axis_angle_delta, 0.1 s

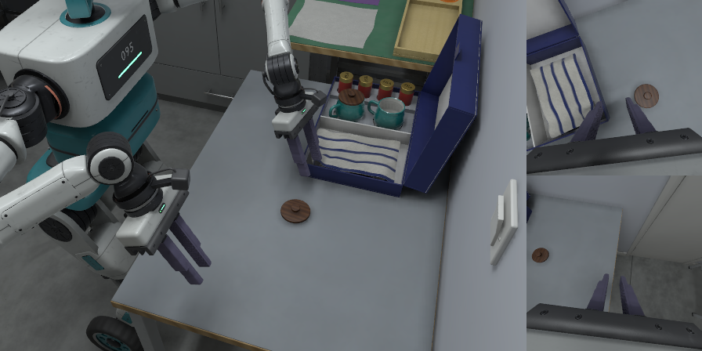R 451 -360 219, 42 1 -91, 0 -100 0, 26. L 540 85 81, 32 -7 -94, -21 -98 0, 54. Base. Camera 717 -773 945, -23 65 -72, 95 32 -1

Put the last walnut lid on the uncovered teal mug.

right position: 0.0 0.0 0.0
left position: -0.8 -5.7 -0.8; rotation: -0.09 -0.25 -0.96 5.7
base: 0.0 0.0 0.0
